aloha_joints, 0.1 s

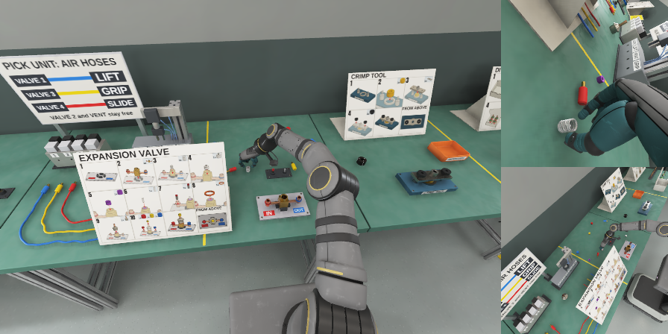R joints 20 68 41 54 -2 50 -91, 643 92 31, 21 -3 -98, 16 99 0, 13, tips 13 21 104, 13 57 105, 5 37 63. Torso joints 527. Base. Camera 20 150 680, 69 -8 -72, -11 -99 0
[0.346, 1.189, 0.717, 0.945, -0.028, 0.871, -1.584, 0.17, 0.013, 0.021, 0.104, 0.013, 0.057, 0.105, 0.005, 0.037, 0.063, 0.527, 0.000, 0.000, 0.000]

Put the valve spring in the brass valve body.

[0.345, 1.203, 0.715, 0.952, -0.029, 0.855, -1.591, 0.17, 0.013, 0.021, 0.105, 0.013, 0.057, 0.105, 0.005, 0.037, 0.063, 0.527, 0.000, 0.000, 0.000]
